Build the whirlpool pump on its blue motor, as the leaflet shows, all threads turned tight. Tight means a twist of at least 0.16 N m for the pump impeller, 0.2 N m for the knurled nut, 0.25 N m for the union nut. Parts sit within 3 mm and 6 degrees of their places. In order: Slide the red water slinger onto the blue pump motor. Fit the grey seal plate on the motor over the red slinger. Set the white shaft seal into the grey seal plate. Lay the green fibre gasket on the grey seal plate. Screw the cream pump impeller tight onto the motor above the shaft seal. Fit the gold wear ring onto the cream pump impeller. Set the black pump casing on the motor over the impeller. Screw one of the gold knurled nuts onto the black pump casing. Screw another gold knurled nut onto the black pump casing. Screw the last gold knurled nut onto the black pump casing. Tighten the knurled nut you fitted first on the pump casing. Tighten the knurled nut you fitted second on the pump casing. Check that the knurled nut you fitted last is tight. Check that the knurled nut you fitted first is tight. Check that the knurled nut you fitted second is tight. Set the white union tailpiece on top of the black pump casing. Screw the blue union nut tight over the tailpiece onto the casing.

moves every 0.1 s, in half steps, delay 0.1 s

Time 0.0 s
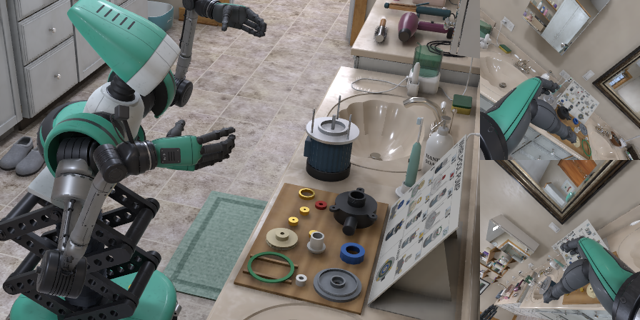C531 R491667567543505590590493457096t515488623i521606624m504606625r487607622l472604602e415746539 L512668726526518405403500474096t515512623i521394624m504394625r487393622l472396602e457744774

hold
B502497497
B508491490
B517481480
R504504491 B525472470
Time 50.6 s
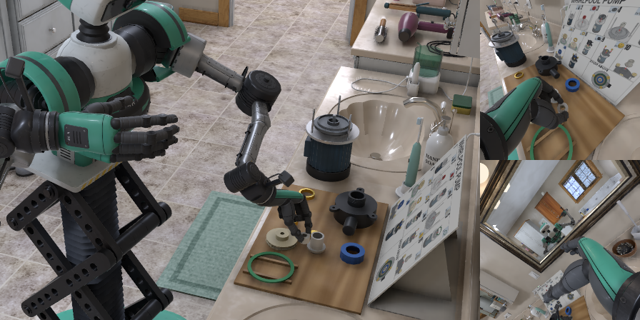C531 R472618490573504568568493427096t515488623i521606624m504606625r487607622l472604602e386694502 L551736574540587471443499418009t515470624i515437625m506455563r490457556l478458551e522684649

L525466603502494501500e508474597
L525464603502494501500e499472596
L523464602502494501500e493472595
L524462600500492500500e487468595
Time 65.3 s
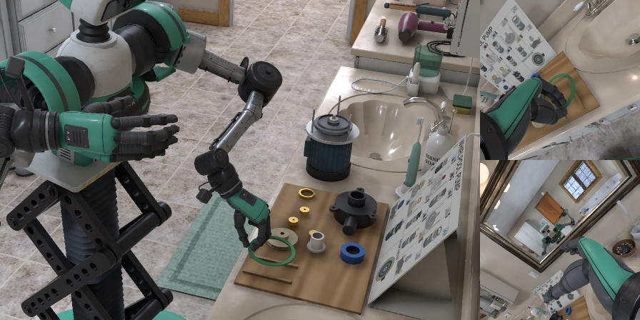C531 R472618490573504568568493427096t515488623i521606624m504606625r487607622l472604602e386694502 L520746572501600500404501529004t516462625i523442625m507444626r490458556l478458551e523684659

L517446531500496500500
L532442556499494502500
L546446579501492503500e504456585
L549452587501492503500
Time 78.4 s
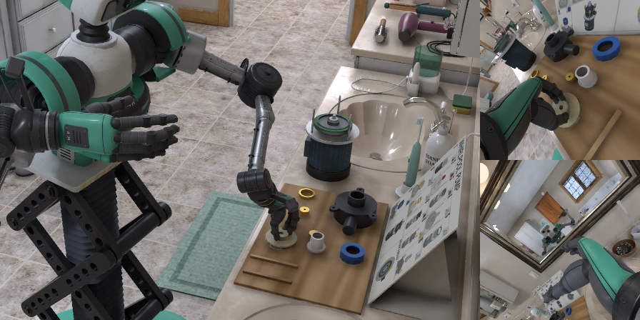C531 R472618490573504568568493427096t515488623i521606624m504606625r487607622l472604602e386694502 L540755596500600500433500426025t515473624i524433625m506431625r490460561l479460555e523684658

L499448502e510476507
L500448500r500499497l500499498e508478508
L500458500e505484504
L500476500
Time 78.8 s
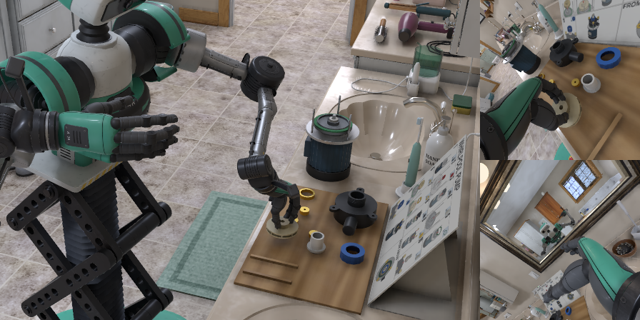C531 R472618490573504568568493427096t515488623i521606624m504606625r487607622l472604602e386693502 L540744596500600500433500426025t515473624i524434625m506431625r490459558l479460553e525679660

Lr500499499l500499498
hold
hold
Lr499499499
L500494500
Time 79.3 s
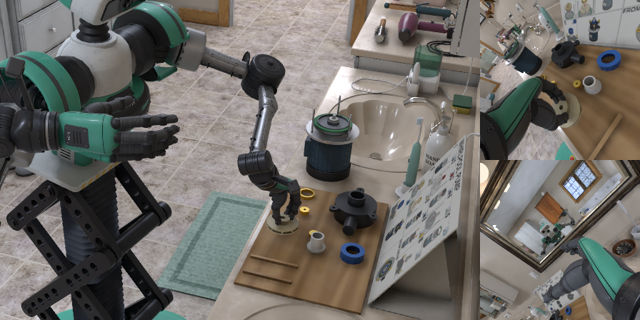C531 R472618490573504568568493427096t515488623i521606624m504606625r487607622l472604602e386694502 L540744596500600500433500426025t515473624i524434625m506431625r490458557l478459551e525679660

L501476503
L504454511500502500500e510468513
L515436535500506500500e516434538
L527430562500512500500e511422568
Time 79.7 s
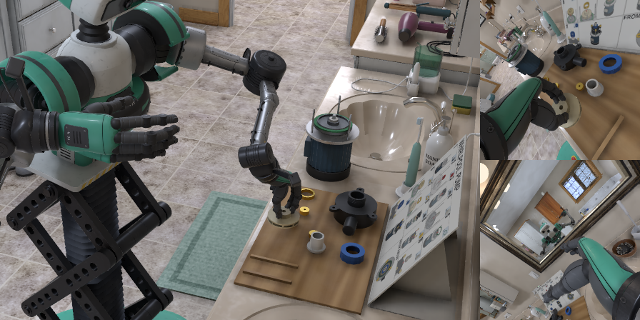C531 R472618489573504568568493427096t515488623i521606624m504606625r487607622l472604602e386694502 L541736599500600500432500427025t515473624i524434625m506431625r490458556l478459551e527672663

L535432583500516500500e498434595
L536436592500518500500e483450608
L538438593502518501500e472460608
L539438591502518501500e461466608
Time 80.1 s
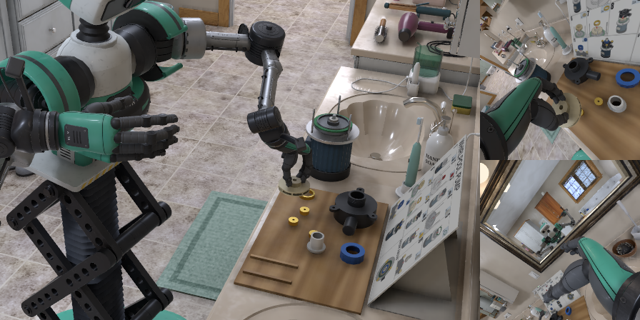C531 R472618490573504568568493427096t515488623i521606624m504606625r487607622l472604602e386694502 L548724615500600499424500435025t515473624i524434625m506431625r490458556l478459551e526663679

L539438591500518500500e450468603
L539438591500518500500
L539438591502518501500
L538440593502518501500
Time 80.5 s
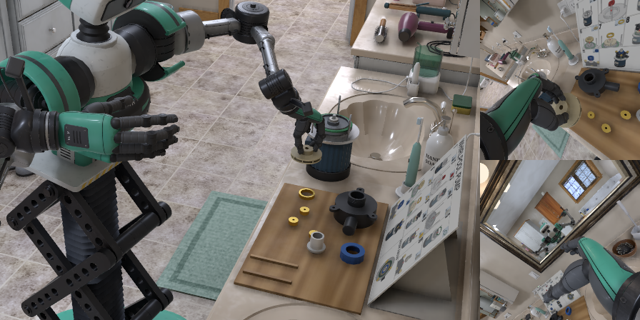C531 R472618490573504568568493427096t515488623i521606624m504606625r487607622l472604602e386693502 L556711633500600500416500445025t515473624i524434625m506431625r490458556l478459551e516656700

L540444594500518500500
L541450596500518500500
L543460600501518498500
L544470603501518498500
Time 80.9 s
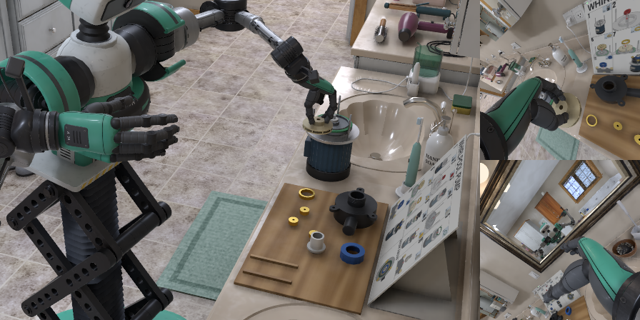C531 R472618490573504568568493427096t515488623i521606624m504606625r487607622l472604602e386694502 L564700653500600500410500456025t515473624i524434625m506431625r490458556l478459551e502654715

L546482605500520500500
L545490607500520500500
L544498609501518498500
L542506604501516498500e456506520
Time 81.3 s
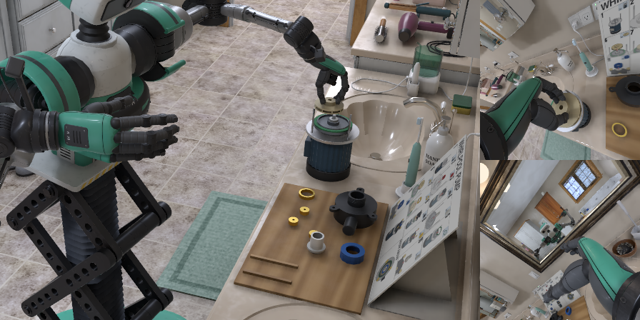C531 R472618490573504568568493427096t515488623i521606624m504606625r487607622l472604602e386694502 L573697674500600500405500469025t515473624i524434625m506431625r490458556l478459551e488654724

L533532578500514500500
L522556549
L510560522500504500500
L501546507
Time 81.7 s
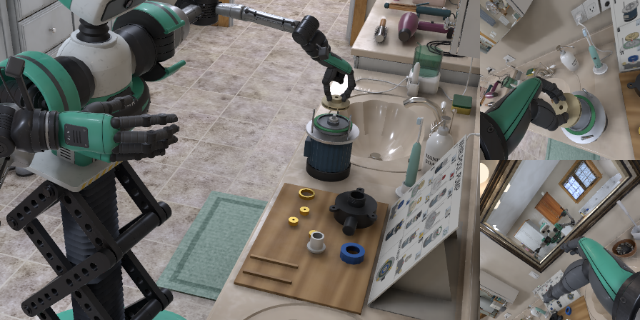C531 R472618490573504568568493427096t515488623i521606624m504606625r487607622l472604602e386694502 L579705689500600500403500477025t515473624i524434625m506431625r490458556l478459551e482655727

L498522499
L498508499
hold
hold
hold
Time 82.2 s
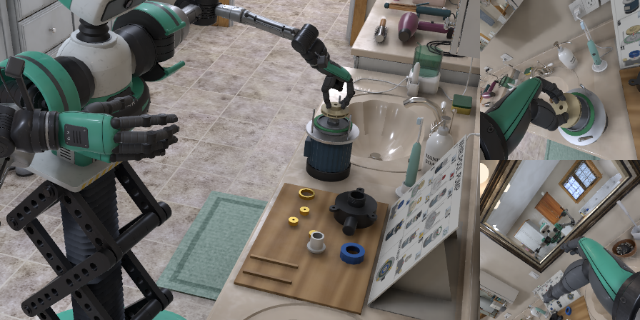C531 R472618490573504568568493427096t515488623i521606624m504606625r487607622l472604602e386694502 L579709689500600500403500477025t515473624i524434625m506431625r490458556l478459551e482655727

hold
L499504497500500496500
L497508497t501475492r500499500
L497514497
L498514499501504498500
L500510500501520498500
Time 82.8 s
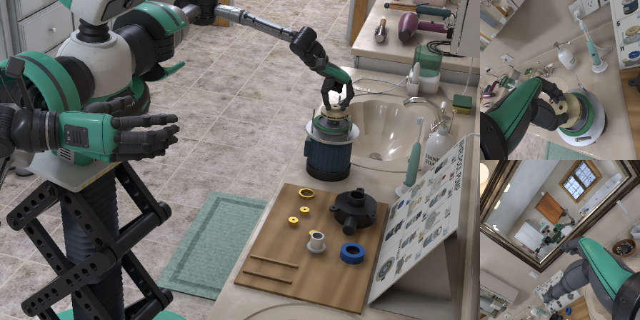C531 R472618490573504568568493427096t515488623i521606624m504606625r487607622l472604602e386694502 L579711689502600500403502477025t514473624i524434625m506431625r490457556l478459551e481655727

L499504502500540500500
L499500502499560502500e482504505
L498498499500576500500t504474491
L498500499500584500500
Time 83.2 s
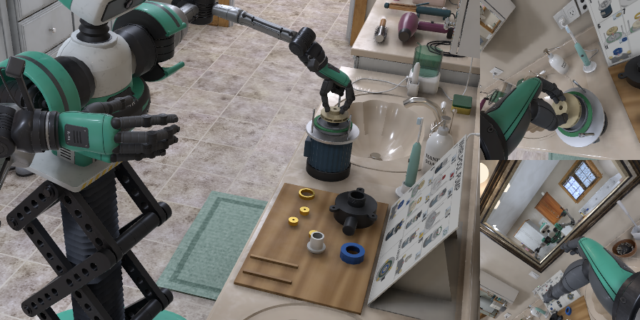C531 R472618490573504568568493427096t515488623i521606624m504606625r487607622l472604602e386694502 L579712689502600500400502502025t513473624i524434625m506431625r490457556l478459551e478655728

L498500499500588500500
L498500499500590500500
L499500497500594500500
L501500498500598500500
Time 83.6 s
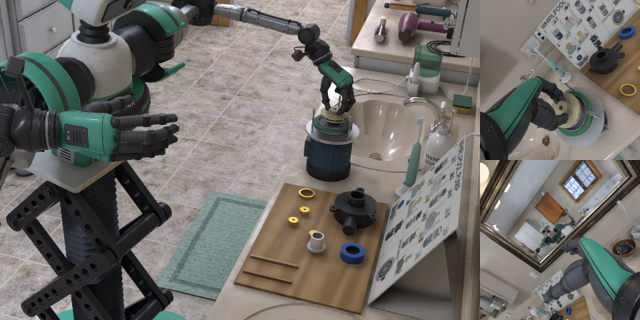C531 R472618490573504568568493427096t515488623i521606624m504606625r487607622l472604602e386694501 L579712689502600500419502558025t513473624i524434625m506432625r490457556l478459551e480656728

L501500498502602501500
L501500498502604501500
L499498497502604501500
L499498497502604501500e595490433
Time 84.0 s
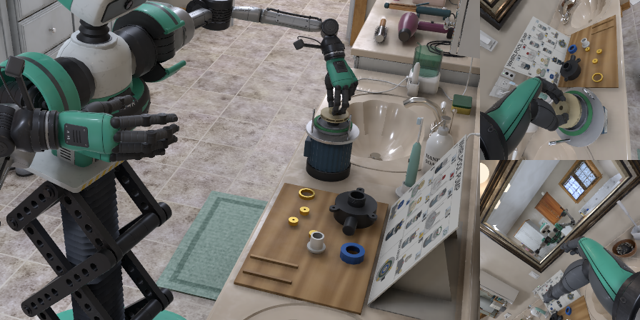C531 R472618490573504568568493427096t515488623i521606624m504606625r487607622l472604602e386694501 L579712689502600499484501599025t515474624i524435625m506432625r490457556l478459551e498656718

L501498498502606501500
L501496498501596503500
L499496497501560503500
hold
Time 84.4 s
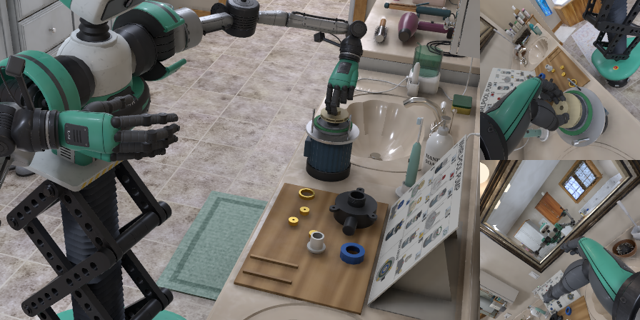C531 R472618490573504568568493427096t515488623i521606624m504606625r487607622l472604602e386694502 L579713690502600498544501590025t515474624i524435625m506433625r490457556l478459551e511655706

L497496497502506501500
L497496497
hold
Lt500481495i499508498m500507498
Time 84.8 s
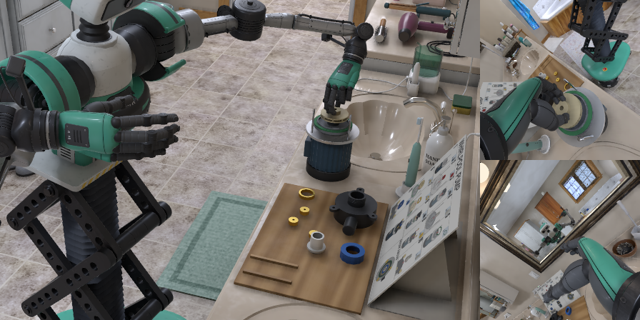C531 R472618490573504568568493427096t515488623i521606624m504606625r487607622l472604602e386694502 L579713689501600498554501584025t516474624i524435625m506433625r490457556l478459551e514655703

L501494498503498499500t500494499i500503499m500502499
L502492501503494499500t500501500i500499500m500499500
L502490501503490499500t500501500i500499500m500499500
L502490501502478501500t500502500i499499500m500499500
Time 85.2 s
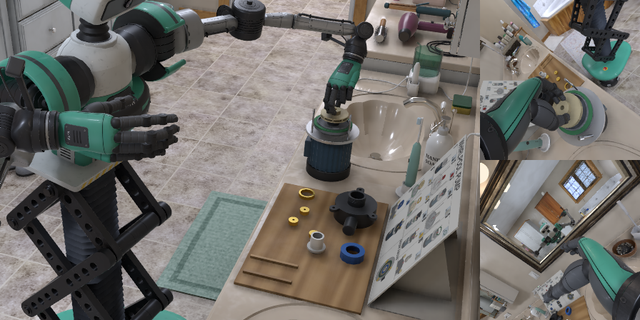C531 R472618490573504568568493427096t515488623i521606624m504606625r487607622l472604602e386694502 L579712689502600499551500586029t516475625i524433626m506431625r490457556l478459551e513655704

L500496500502444501500t500503500i500498500m500498500
L499502502500408500500t500506500i500493500m500494500r500501502l500501502
L497502501498390499500t499505500r500500504l501502505
L496500500497386497500t499503500m500497500r500501504l500501504
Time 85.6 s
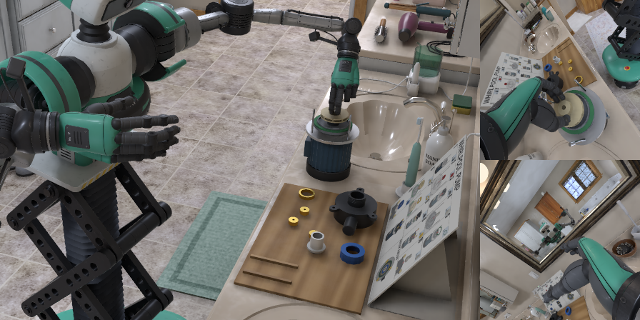C531 R472618489573504568568493427096t515488623i521606624m504606625r487607622l472604602e386694502 L580711689501600501509499600036t516479625i524429626m506428625r490458557l478459552e506655712

Re498500499 L496498498497384497500r500502506l501502503e396514563
L497498497497386497500r500502505l501501504
L498500495497396497500r500501504
L499500497498404499500l500499503
